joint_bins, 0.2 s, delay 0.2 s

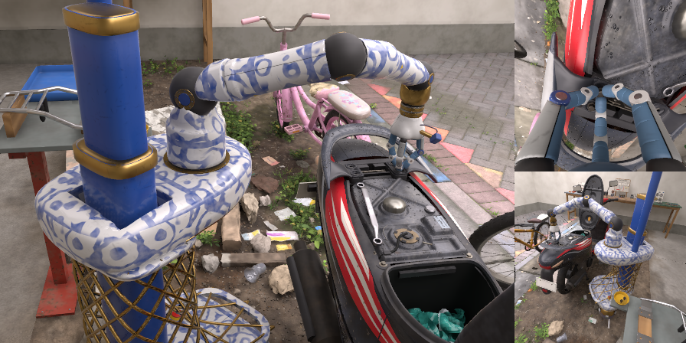R joints 69 68 61 78 -60 69 -137, 508 -330 55, -1 1 -100, -69 72 1, 7, tips 0 -11 145, 11 6 145, -9 7 145. Torso joints 477. Base. Camera -696 -799 705, 68 55 -49, 64 -77 3

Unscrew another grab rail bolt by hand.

128 128 128 128 128 128 128 23 128 120 131 138 136 133 118 134 132 128 128 128 128
